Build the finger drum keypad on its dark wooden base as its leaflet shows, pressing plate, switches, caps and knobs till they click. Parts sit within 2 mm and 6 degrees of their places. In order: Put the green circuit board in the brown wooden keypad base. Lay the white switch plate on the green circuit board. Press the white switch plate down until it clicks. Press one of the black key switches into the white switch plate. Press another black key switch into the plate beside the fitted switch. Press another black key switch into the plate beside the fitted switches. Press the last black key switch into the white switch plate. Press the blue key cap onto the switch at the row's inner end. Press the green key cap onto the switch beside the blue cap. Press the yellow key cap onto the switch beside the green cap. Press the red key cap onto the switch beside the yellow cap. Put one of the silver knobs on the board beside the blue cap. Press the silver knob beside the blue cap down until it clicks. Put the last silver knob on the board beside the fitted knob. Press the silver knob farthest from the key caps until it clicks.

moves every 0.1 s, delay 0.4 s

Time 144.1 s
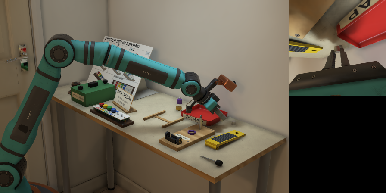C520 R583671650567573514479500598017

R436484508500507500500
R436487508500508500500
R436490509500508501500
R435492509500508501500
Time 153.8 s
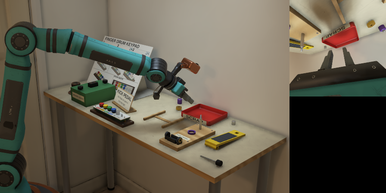C520 R555658660563569534453499588032

R559505495501488498500
R557508495501491498500
R552510495501494499500
R541513496
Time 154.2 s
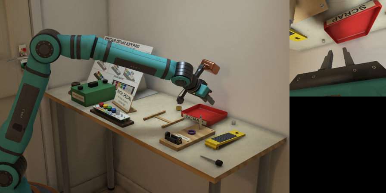C520 R577659659557568546438500578032

R529515498
R515514499
R507510499
R501505500500500499500
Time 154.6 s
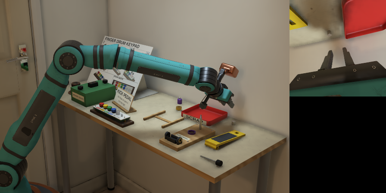C520 R596663657553567551431499572032

R499501500
hold
hold
hold
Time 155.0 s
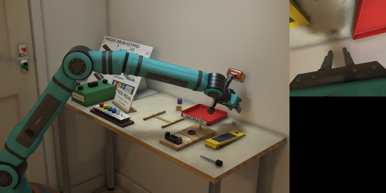C520 R601668656553567552431500572032

hold
hold
R498497500
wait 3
R498511501
R498523502
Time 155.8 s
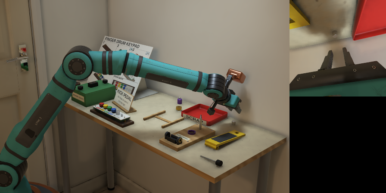C520 R600668656554567552431500572032

R498531502
R499528501
R498521500
R499514499
R499507499
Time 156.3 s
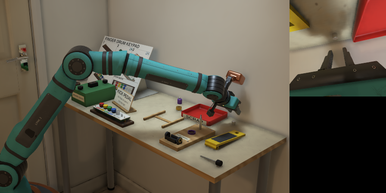C520 R600671657553567552431500572032

R499502500
hold
hold
hold
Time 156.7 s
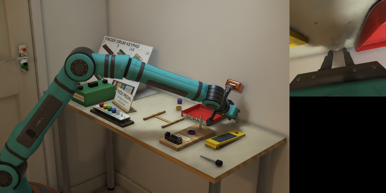C520 R600680657554567552431500572032

R499498500500500500468
hold
hold
hold
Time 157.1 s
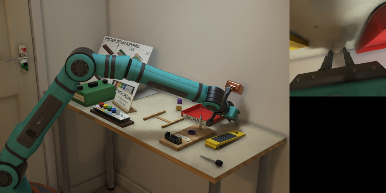C520 R600681657554567552431500572032

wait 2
R499491499
R498483499
R497469499
R495460500
R486450499
